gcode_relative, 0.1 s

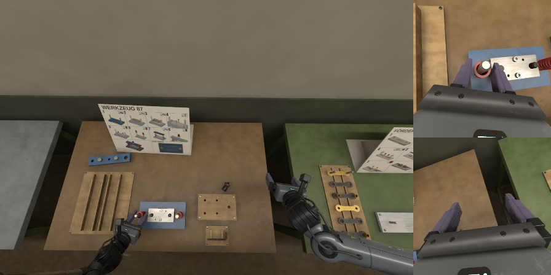R 311 -302 236, 62 -10 -78, -15 -99 0, 94. L 169 308 74, 62 -17 -77, -27 -96 0, 42. Base. Head 0 69. Camera 216 0 952, 36 0 -93, 0 -100 0

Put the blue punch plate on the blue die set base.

T2 G91 G1 X6.6 Y1.8 Z9.1 A-0.7 B1.4 C2.7 S42.2
